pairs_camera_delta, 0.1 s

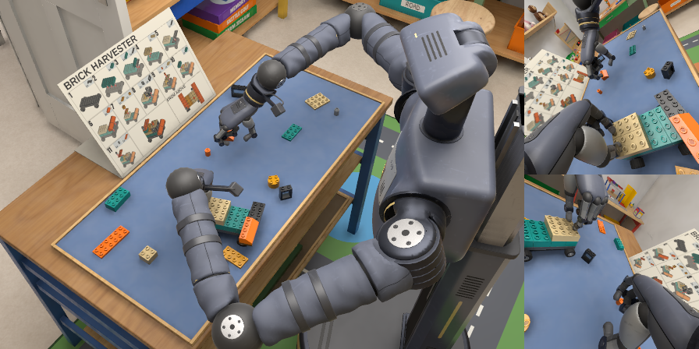R -69 -84 1436, 1 66 76, -95 25 -21, 24, tips 16 20 108, 16 74 108, 6 44 72, -10 40 64, -21 39 58. L -135 70 1285, -1 65 76, -7 76 -65, 7, tips 15 -31 124, 15 -63 126, 7 -44 74, -10 -41 66, -21 -39 59. Base. Camera 1859, 0 -65 -76

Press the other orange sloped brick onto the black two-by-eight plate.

R: position x=-12 y=-43 z=+49 rotation rx=+0.0 ry=+9.7 rz=+11.4 grip=+2 thumb thumb_x=+1 thumb_y=-2 thumb_z=-1 index index_x=+0 index_y=+2 index_z=+0 middle middle_x=+0 middle_y=+0 middle_z=+2 ring ring_x=+0 ring_y=+0 ring_z=+2 little little_x=+0 little_y=-1 little_z=+1 | L: position x=+0 y=+4 z=+4 rotation rx=+0.0 ry=+0.3 rz=-0.2 grip=+2 thumb thumb_x=+1 thumb_y=+3 thumb_z=+1 index index_x=+0 index_y=+0 index_z=+0 middle middle_x=+0 middle_y=+0 middle_z=+0 ring ring_x=+0 ring_y=+0 ring_z=+0 little little_x=+0 little_y=+0 little_z=+0 | base forward=+0 left=+0 turn_left=+0.0
